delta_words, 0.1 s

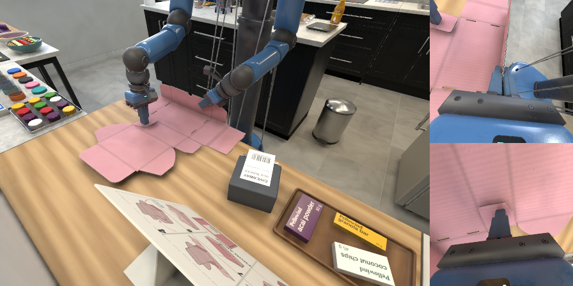R -259 466 627, -7 99 -9, -58 -11 -81, 0. L -38 439 709, -59 70 41, 58 0 82, 7. Base. Camera 1293, 1 68 74, 100 -2 0

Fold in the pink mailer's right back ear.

R up 1 tipaway 0 L left 1 down 2 tipaway 0 close 7 B500500500
